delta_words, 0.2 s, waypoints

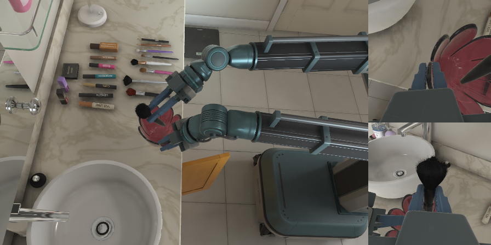R -25 744 399, -71 46 -53, -55 8 83, 18. L 20 843 353, -48 88 9, -38 -29 88, 10. Camera 971, 9 89 45, 100 -10 0

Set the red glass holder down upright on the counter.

R left 5 down 34 near 5 tipaway 3 cw 1 tipright 9 close 18 L up 1 tipaway 0 close 10
